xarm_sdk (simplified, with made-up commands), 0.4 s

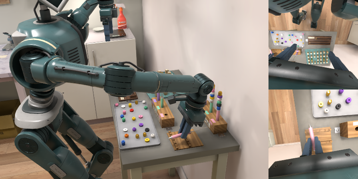R 537 -228 850, -28 -1 -96, -31 95 8, 11. L 245 153 1125, 0 0 -100, 0 100 0, 110. Base. Camera 423 -1051 1478, -6 88 -47, 100 4 -6
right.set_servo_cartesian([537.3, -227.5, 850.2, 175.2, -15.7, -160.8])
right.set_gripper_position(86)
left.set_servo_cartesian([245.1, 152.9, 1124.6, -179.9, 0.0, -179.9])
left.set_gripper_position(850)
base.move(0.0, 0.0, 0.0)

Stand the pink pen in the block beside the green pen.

right.set_servo_cartesian([532.6, -208.3, 860.2, 166.0, -4.6, -148.5])
right.set_gripper_position(47)
left.set_servo_cartesian([245.0, 152.7, 1124.7, -179.9, 0.0, -179.9])
base.move(-0.1, -0.1, 0.0)
